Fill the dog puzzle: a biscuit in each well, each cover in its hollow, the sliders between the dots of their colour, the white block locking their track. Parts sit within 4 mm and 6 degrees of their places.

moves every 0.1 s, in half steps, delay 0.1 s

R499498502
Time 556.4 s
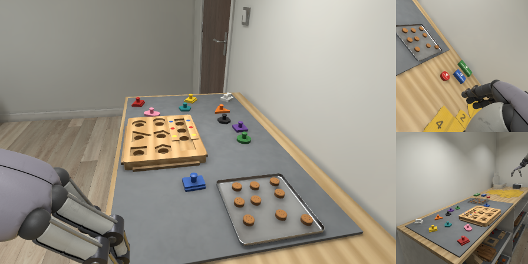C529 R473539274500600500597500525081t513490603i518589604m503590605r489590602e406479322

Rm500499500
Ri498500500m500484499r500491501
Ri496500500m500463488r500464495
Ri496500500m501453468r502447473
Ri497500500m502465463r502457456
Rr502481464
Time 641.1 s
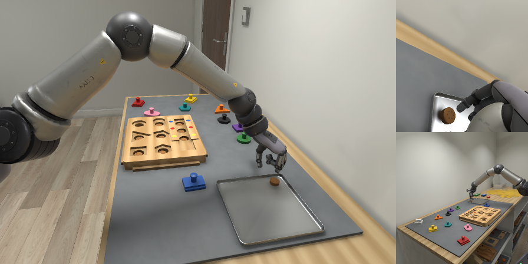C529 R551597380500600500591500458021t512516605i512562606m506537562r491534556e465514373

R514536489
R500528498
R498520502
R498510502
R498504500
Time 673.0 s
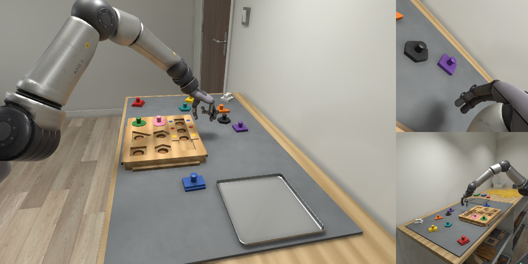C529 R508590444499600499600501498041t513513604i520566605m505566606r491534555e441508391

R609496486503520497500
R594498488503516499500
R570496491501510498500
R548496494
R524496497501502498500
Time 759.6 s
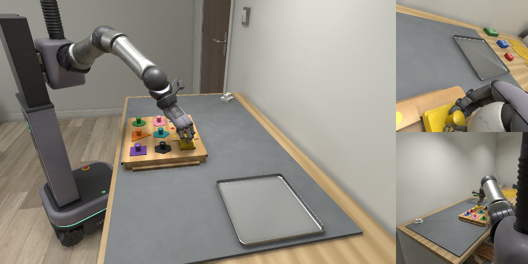C529 R490594413511597521565509425010t513527604i520550605m505550605r491535550e416529470

R500504504478500509500
R502506512472500510500
R503510514472500512500m500498500
R502512512480500508500
R503512510487500505500
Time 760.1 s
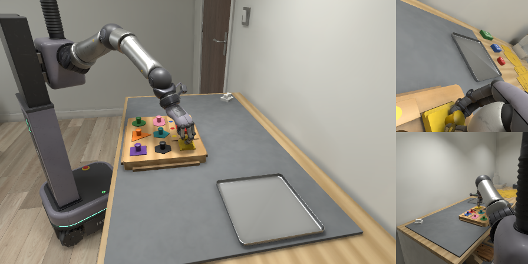C529 R491595413505600505565501424010t513527604i520550605m505550605r491535550e421528477

R502508508t501503499
R500502504498500501500i500499499m500499499r500500501
Rt501502499
Rt501503499
Rt501504499i499498500m500498499
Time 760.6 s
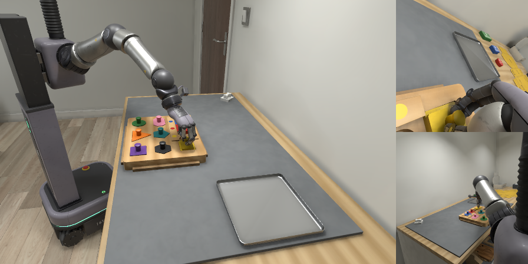C529 R491597414503600501565499424011t513527604i520550605m505550605r491535550e423529480

R497500504
R497500511r500500499
R495498521i500497499
R493498535
R490498546
R488498551
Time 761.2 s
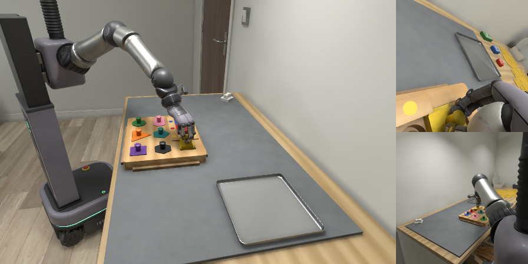C529 R490597418503600501565499424010t513527604i520550605m505550605r491535550e423526482

R487498549
R490498541
R492498533
R494498523
R496498518
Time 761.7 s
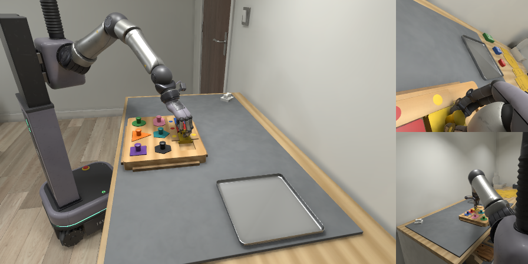C529 R488597427503600501565499424010t513527604i520550605m505550605r491535550e422520489

hold
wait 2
Rt500503499i499498499
R499496503t500501500i500499500m500499500
Rt500499500i500501500m500501500
R499492503t500498500i500502500m500502500
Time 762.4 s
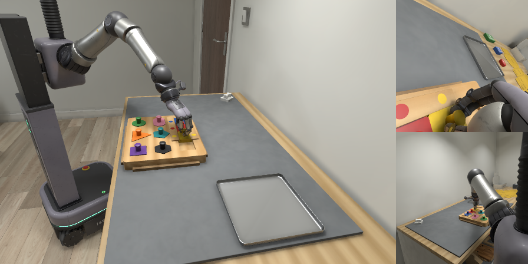C529 R488597429503600501565499424011t513527604i520551605m505550605r491535550e422519491

R498488501t500496500i500503500m500504500
R498480501t500495500i500504500m500504500
R496472497t500488500i500513500m500513500r500499503
R494464492500504500500i500512500m500512500r500499504
R482468473500514500500t500492500r500499504
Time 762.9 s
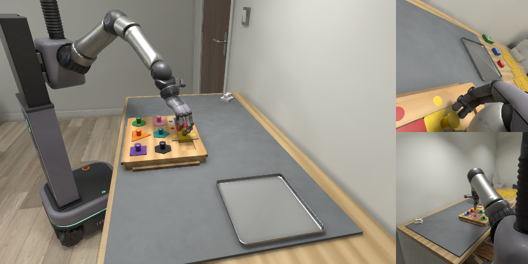C529 R488593428503600501565499424029t513518604i520560605m505560605r491534551e421518491

R471476452500526500500m500504500r500500503
R461486433499534503500
R455494422499540503500
R452496417499542503500r500500501
R451498415498544501500
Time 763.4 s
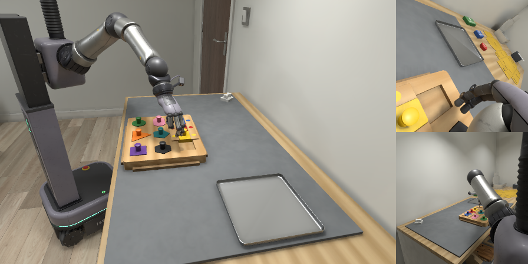C529 R481589416502600501546500411041t513513604i520566605m505566605r491534555e422520491

R451498415498542501500
R451500415498542501500
R452498417501542502500
R454498420501544502500
R460498431501542502500
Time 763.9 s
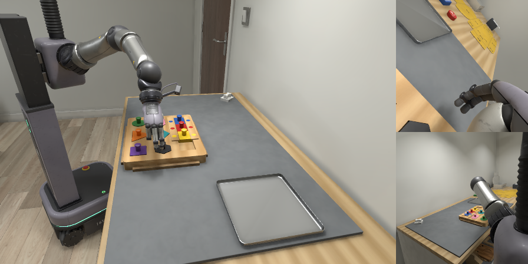C529 R470589396501600500515500401041t513512604i520566605m505566605r491534555e425530483

R466498443499538503500
R474498459498528501500
R481498472498516501500
R488498486
R495498494
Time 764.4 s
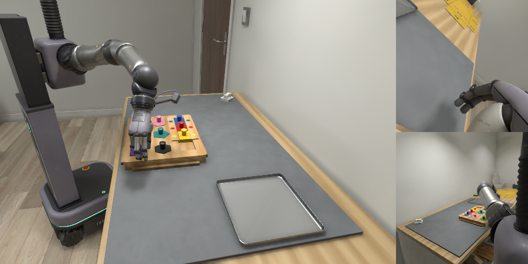C529 R464589385500600500492500400041t513512604i520566605m505566605r491534555e423541472

hold
hold
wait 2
B499499505
B497497513
B496495523
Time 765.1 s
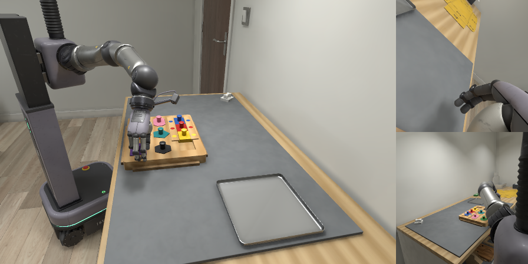C529 R464589385500600500492500400041t513512604i520566605m505566605r491534555e422541471

B494493533
B493492542
B491490550
B490488557
B489486564
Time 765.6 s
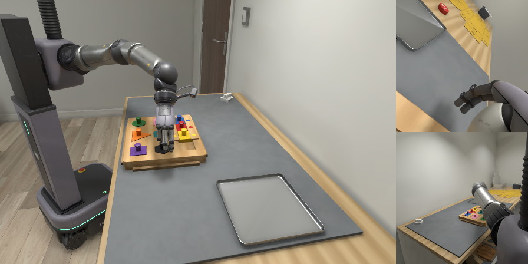C529 R482589399500600500505500400041t513512604i520566605m505566605r491534555e429541479

B489485570
B488485575
B487484579
B486483582
B486482583
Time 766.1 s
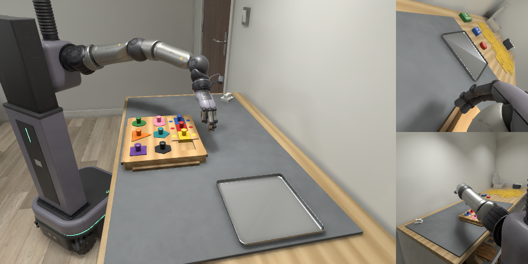C529 R511589434500600500531500405041t513512604i520566605m505566605r491534555e440541497

B487482583
B487483582
B487484580
B487484577
B488485573
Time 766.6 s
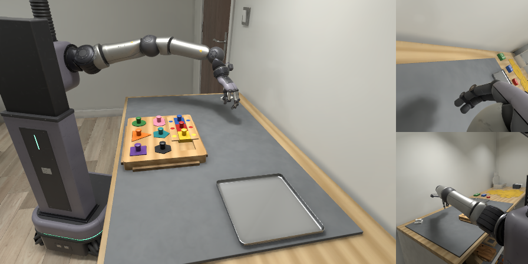C529 R533589482500600500558500419041t513512604i520566605m505566605r491534555e445541521

B489486567
B490487560
B491489553
B492491546
R496498500 B494493537
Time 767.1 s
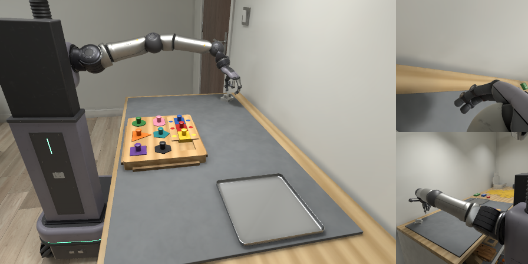C529 R539589524500600500576500435041t513512604i520566605m505566605r491534555e445541541

B495494528
B497496518
B498498509
hold
hold
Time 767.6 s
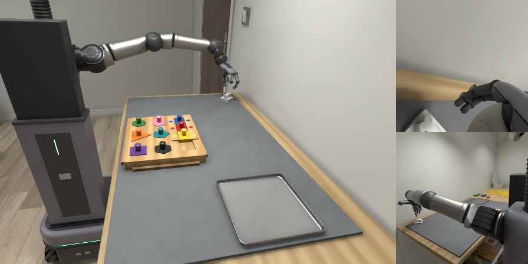C529 R539589540500600500582500442041t513512604i520566605m505566605r491534555e443541548

hold
hold
E499500
E487500
E466500
E447500
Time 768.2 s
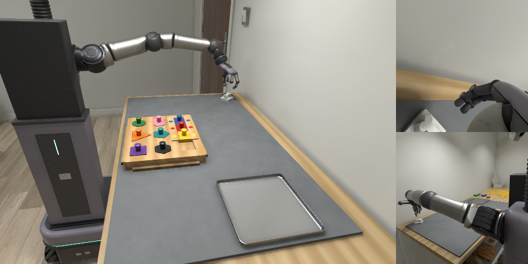C529 R539589540500600500582500442041t513512604i520566605m505566605r491534555e443541548

E447500
hold
hold
hold
hold
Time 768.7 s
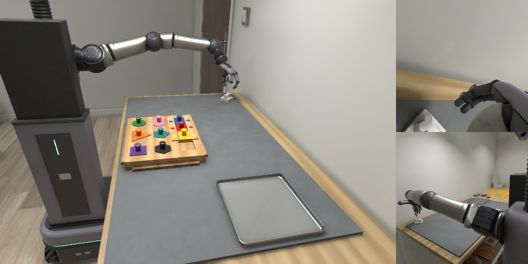C529 R539589540500600500582500442041t513512604i520566605m505566605r491534555e443541548

hold
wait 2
R493514502t500507500i500493500m500493500
R490530503t500512500i500488500m500488500
R488548504t500511500i500488500m500488500
R490554503t500510500i500488500m500488500
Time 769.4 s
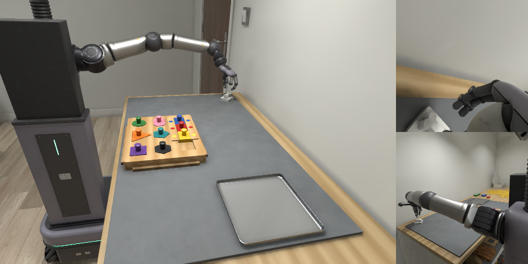C529 R538593540500600500582500442025t513520604i520557605m505558605r491534555e443542549

R493548502t500509500i500494500m500495500
R496534501500498500500t500502500i500495500m500495500
R496520499t500503500
R498512499t500502499i499497499m500498499
R498506499t501506498i499497498m500498498r500500498
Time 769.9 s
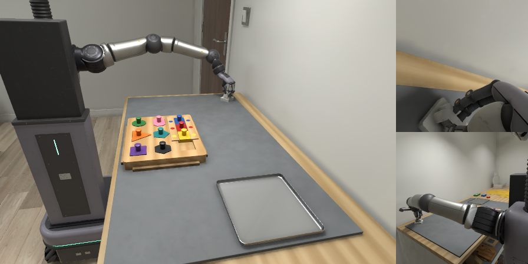C529 R537601540500600500582500443010t513527605i521549606m506549606r491534555e443544551

Ri499497499
Rt501507498i499496499m500497499r500500497
hold
R498494499t500506499r500500498
R498484499
R497468501r500500498
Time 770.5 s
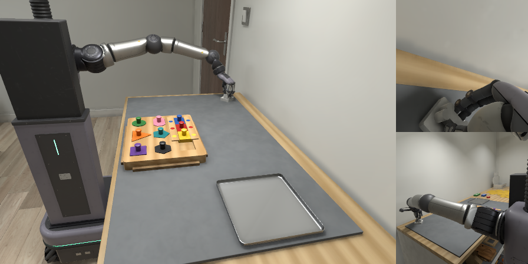C529 R537602540500600500582500443009t512527604i520548605m506549605r491534552e443544551

R497452501
R496438501
R496432501t501506498i500497499r500501499
R497438501
R498452499
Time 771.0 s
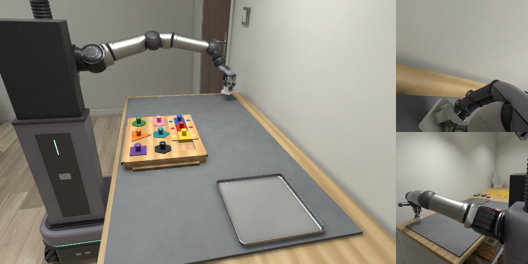C529 R537590540500600500582500443008t512527604i520548605m506549605r491535550e442540550

R498470499
hold
hold
hold
hold
B497501500
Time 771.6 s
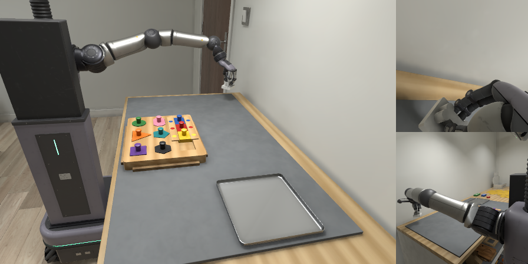C529 R537586540500600500582500443008t512527604i520548605m506549605r491535550e442538550

B492502500
B485504500
B479506500
B473509500
B467510500
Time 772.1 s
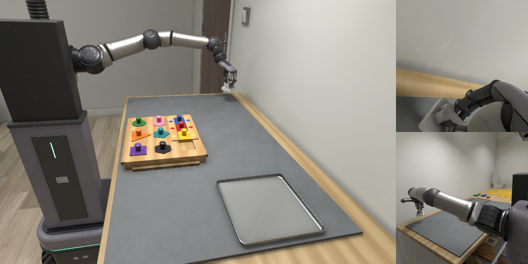C529 R537586533500600500582500443008t512527604i520548605m506549605r491535550e441538544

B462511500
B457513500
B452515499
B447516499
B443516500
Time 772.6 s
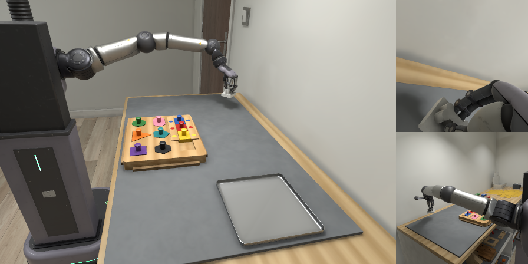C529 R535586510500600500582500443008t512527604i520548605m506549605r491535550e439538522

B440517500
B437519499
R496498499 B434520499
Rt502506499m499498500 B431521500
B430521500
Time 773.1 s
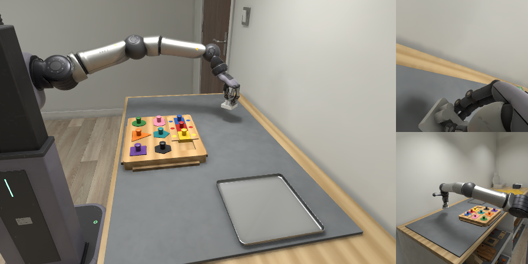C529 R532585475500600500582500443009t512527604i520548605m506549605r491535550e437538488

B429521500
B428521499
B428521499
B428521499
B429521500
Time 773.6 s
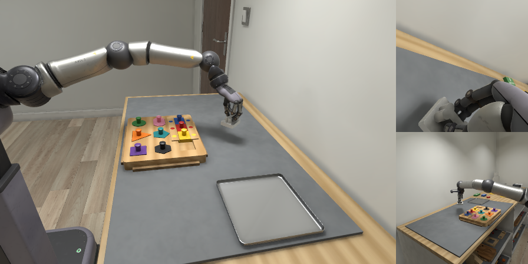C529 R529586435500600500582500443009t513527605i520549606m505549606r491535550e433538448

B431521500
B433520500
B436519499
B439518499
B442517500
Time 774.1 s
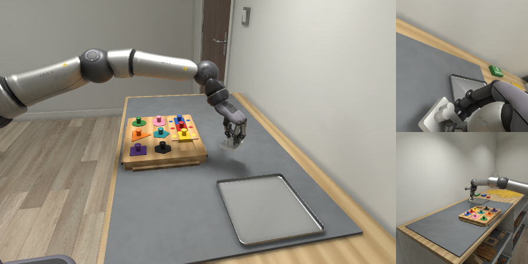C529 R525586397500600500582500443009t513527605i520549606m505549606r491535550e430538410

B446516500
B450515500
B455514500
B460512500
B466510499
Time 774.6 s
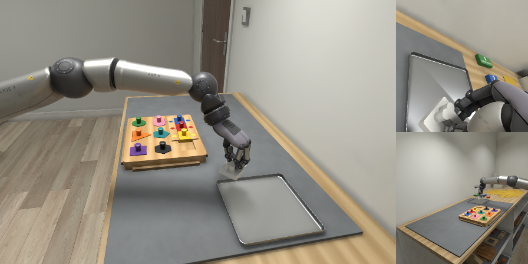C529 R523586369500600500582500443009t513527605i520549606m505549606r491535550e427538381

B472508499
B477507500
Rt500507498 B483505500
B489503500
hold
